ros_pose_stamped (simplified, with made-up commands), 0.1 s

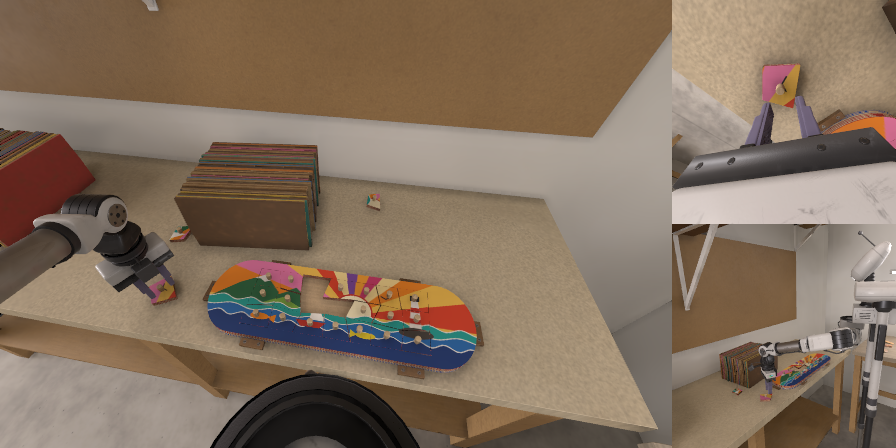R 634 313 48, 0 0 -100, 65 -76 0, 32. Base. Head -10 47. Camera 248 -14 594, 67 -12 -73, -17 -98 0
pose: {position: {x: 0.6338, y: 0.3126, z: 0.0479}, orientation: {x: -0.938, y: -0.346, z: -0.003, w: 0.001}}
gripper: {position: 0.0321}
base: {forward: 0.0000, left: 0.0000, turn_left: 0.000}
head: {pan: -0.174, tilt: 0.820}

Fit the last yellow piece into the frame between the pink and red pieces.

pose: {position: {x: 0.6385, y: 0.3159, z: 0.0439}, orientation: {x: -0.938, y: -0.346, z: -0.003, w: 0.001}}
base: {forward: 0.0000, left: -0.0002, turn_left: 0.000}
head: {pan: -0.172, tilt: 0.820}
